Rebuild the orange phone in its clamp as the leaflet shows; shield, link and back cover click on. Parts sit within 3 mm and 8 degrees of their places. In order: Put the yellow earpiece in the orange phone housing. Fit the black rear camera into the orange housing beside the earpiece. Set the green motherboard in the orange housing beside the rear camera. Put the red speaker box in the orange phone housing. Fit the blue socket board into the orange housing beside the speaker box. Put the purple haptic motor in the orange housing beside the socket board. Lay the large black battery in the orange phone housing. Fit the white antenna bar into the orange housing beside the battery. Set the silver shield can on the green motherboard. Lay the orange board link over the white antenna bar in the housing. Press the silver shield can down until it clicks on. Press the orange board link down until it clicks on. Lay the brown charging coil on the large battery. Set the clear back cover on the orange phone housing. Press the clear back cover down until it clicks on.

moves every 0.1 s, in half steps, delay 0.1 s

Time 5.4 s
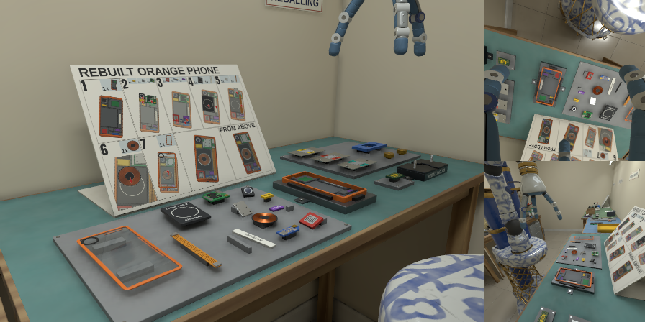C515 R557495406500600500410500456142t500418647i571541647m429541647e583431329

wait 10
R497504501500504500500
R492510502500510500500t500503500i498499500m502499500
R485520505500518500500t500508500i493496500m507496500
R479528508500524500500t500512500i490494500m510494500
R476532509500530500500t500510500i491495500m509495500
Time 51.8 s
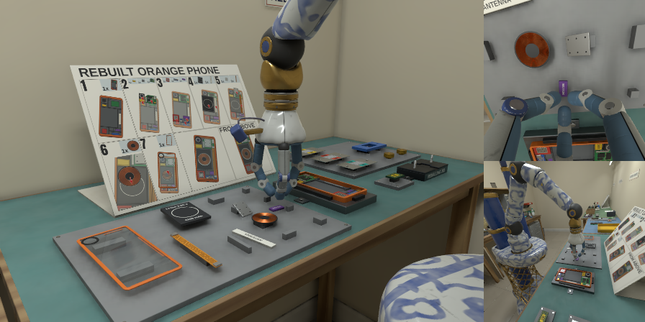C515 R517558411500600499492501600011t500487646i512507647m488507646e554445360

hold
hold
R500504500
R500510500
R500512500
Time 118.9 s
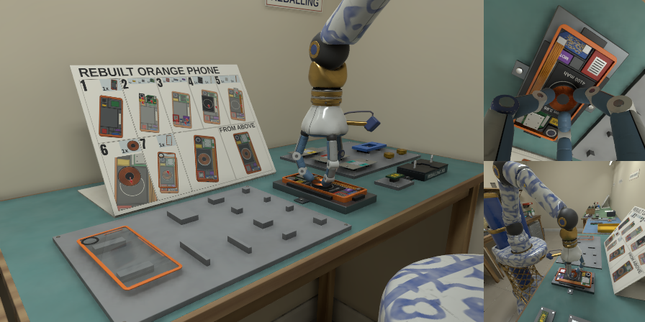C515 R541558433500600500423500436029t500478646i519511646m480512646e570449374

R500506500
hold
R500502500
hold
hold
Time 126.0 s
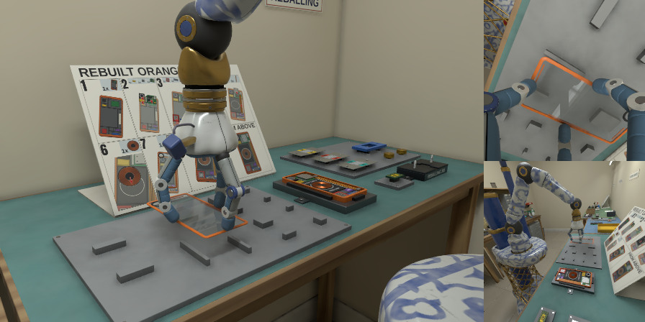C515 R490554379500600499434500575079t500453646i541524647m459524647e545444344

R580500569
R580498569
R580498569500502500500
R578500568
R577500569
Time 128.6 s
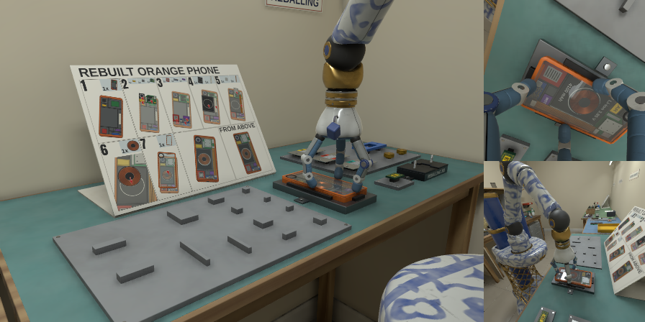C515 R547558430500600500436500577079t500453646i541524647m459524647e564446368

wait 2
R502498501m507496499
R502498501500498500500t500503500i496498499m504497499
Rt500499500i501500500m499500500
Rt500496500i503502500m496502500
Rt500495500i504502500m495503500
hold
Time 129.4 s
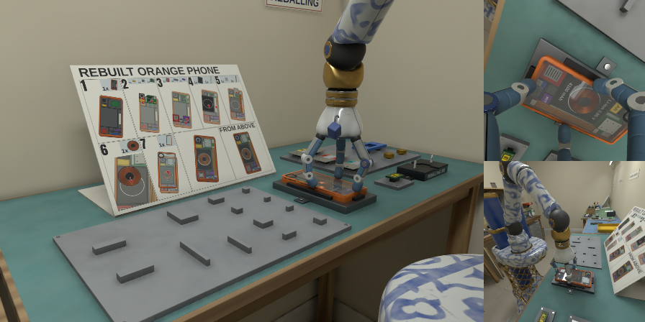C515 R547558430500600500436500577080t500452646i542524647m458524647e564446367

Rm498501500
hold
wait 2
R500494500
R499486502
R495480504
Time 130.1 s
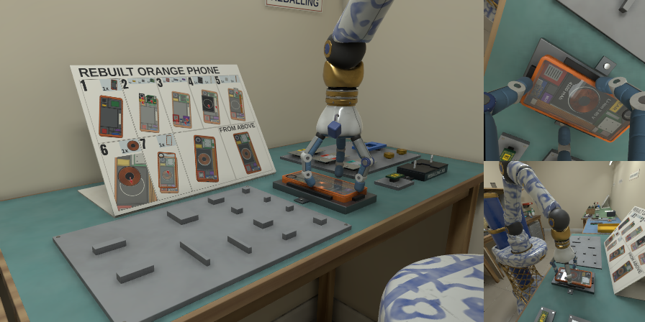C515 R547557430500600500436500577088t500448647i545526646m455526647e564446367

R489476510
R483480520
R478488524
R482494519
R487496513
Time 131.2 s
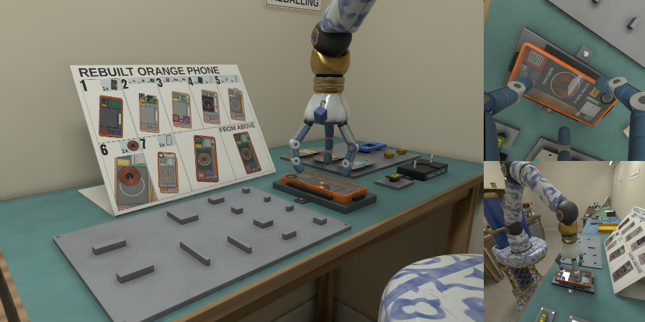C515 R542552435500600500436500577088t500448647i545526647m455526647e563447369

Rt500557498i474490509m524486508
Rt500567483i471488505m527484505
Rt500549481i479490502m520488502
Rm511493500
Ri498499500m502498500
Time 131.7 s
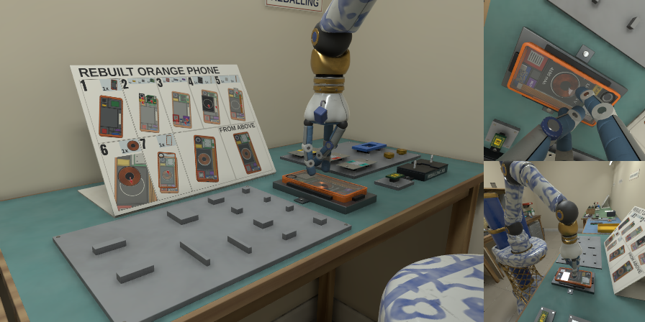C515 R542552435500600500436500577030t500525636i517514656m481511656e563447369

Rt500501500i497498497m503498497
Rt500490506i494494486m507496486
Rt500477512i496494467m506497467
Rt500472513i504499458m498502458
Rt500482508i508503470m493505471
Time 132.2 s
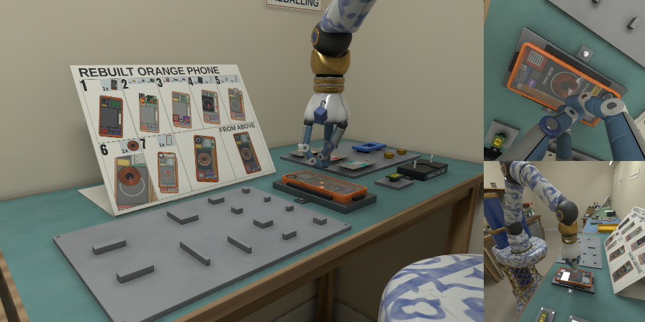C515 R542552435500600500436500577012t500521638i510505636m490503635e563447369

Rt500487507i503504483m497505483
Rt500492503i504503496m497503496
Rt500495501i502501497m498502497
R500500500498500499500t500496501i501501496m498501496
R498504503492500493500t500499500
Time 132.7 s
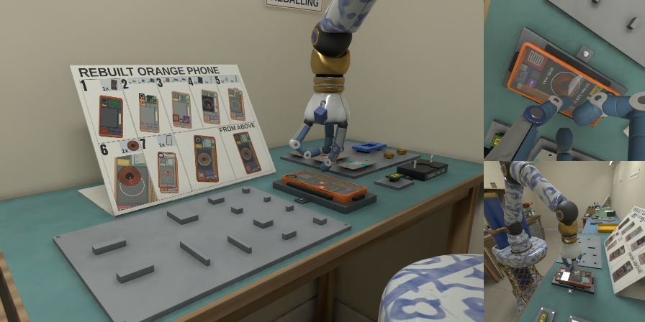C515 R542552435500600499436500577009t500500647i516509611m484509611e563447369

R497508505487500487500
R496512507481500484500
R497514505480498483500
R495514504481500484500
R495512504485500486500
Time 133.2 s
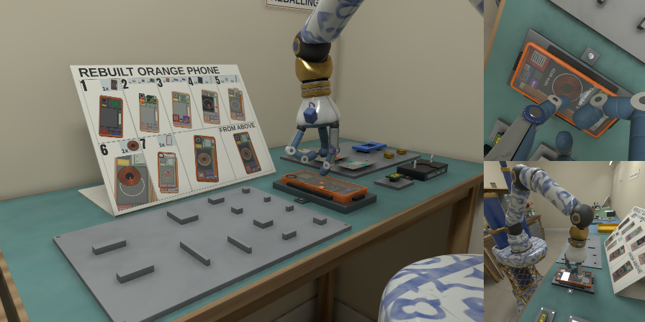C515 R542555436513598484436520575010t500500647i516510608m483510608e557455376

R499512502491500492500
R501512498
R502508497
R501506498
R503508499
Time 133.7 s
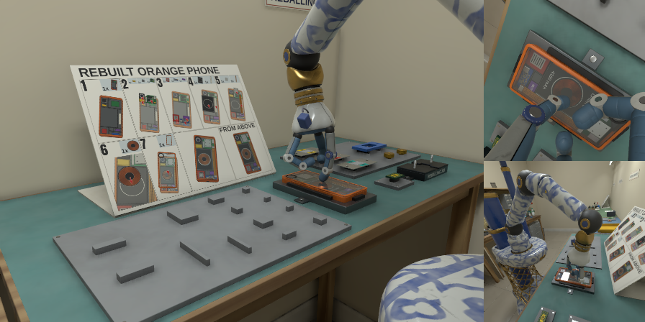C515 R542558436518596479438527573010t500500647i516510608m483510608e554461381

R503510499
R503512499
R503516499
R501520498
R501522498
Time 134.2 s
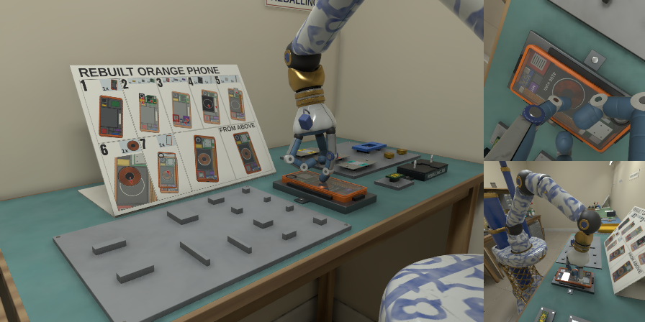C515 R542558435518596479438527573011t500502645i516510608m483510608e554461381

R503524499t500497502
R503526499
hold
hold
R498516503
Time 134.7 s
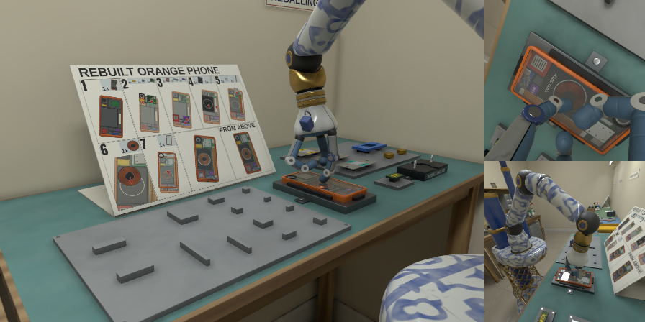C515 R542559435517596479438527573012t500503643i516510608m483510608e554460380

R496504507
R494484510t500495504
R494462510t500495504
R495446504503500502500t500499501
R499444497505500503500t500502499
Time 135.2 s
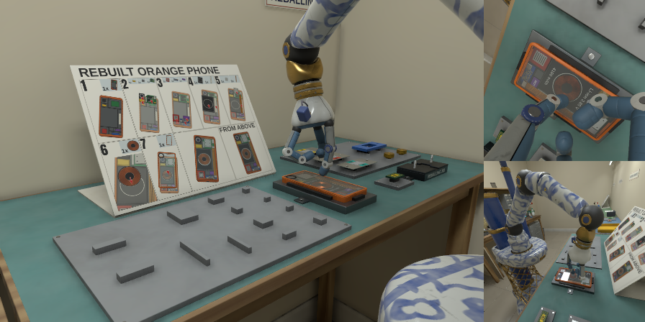C515 R541553437517596479438527573011t500497648i516510608m483510608e554460380

R512442484511500509500
R527442470517500515500
R537444457520500517500
R537452454520500517500
R529468464515500514500
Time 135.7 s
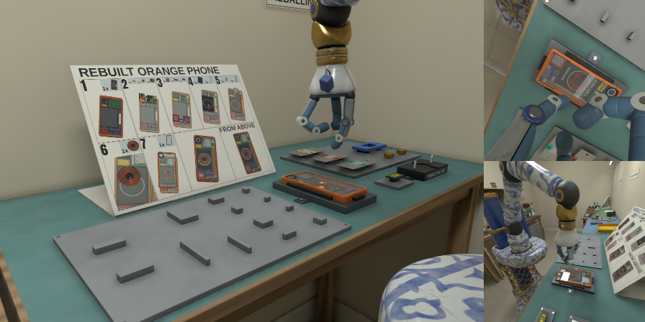C515 R547538430506600494436508576010t500500647i516510608m483510608e564445365

R519484476509500508500
R508496491504500505500
hold
R500500500
hold
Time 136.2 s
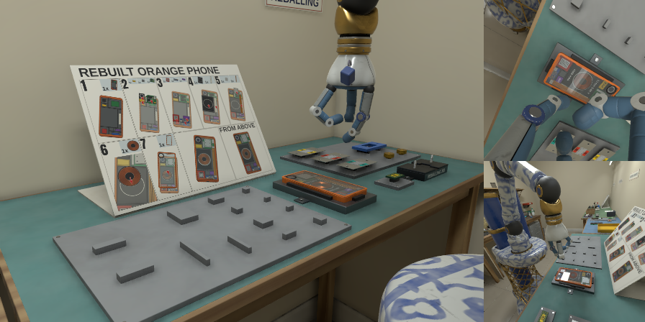C515 R550535426499600501435499576010t500500647i516510608m483510608e571438354

Ri500500501m500500501
Rt500488504i503502511m497502511
Rt500462508i518510531m483510531
Rt500442505i540523537m460523537
Rt500438497i548527525m452528525
Rt500453492i535520509m466520509
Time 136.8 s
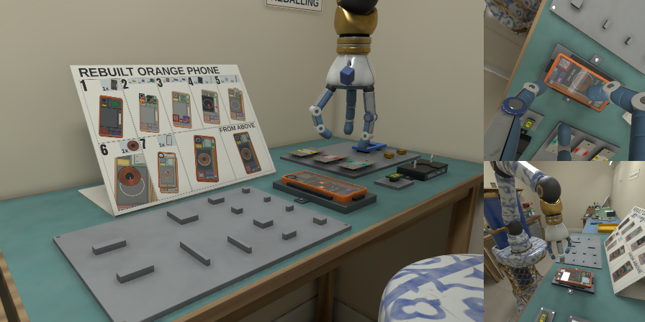C515 R550535426499600500435499576080t500454655i542525644m457524644e571438355

Ri520511499m481511499
hold
hold
hold
hold
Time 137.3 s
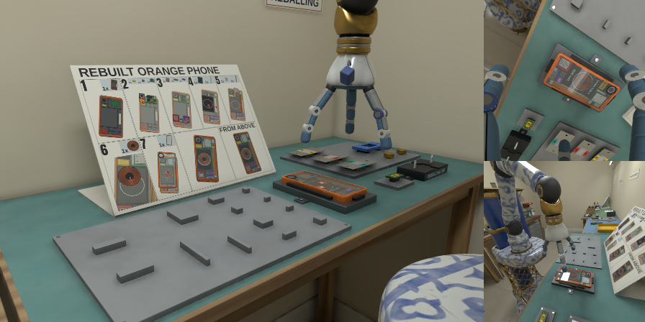C515 R550535426499600500435499576142t500418647i571541646m430541647e571438355

hold
hold
hold
hold
hold
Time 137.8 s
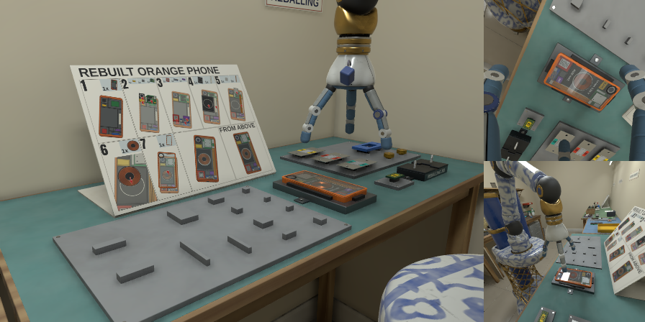C515 R550535426499600500435499576142t500418647i571541646m430541647e571438355

done
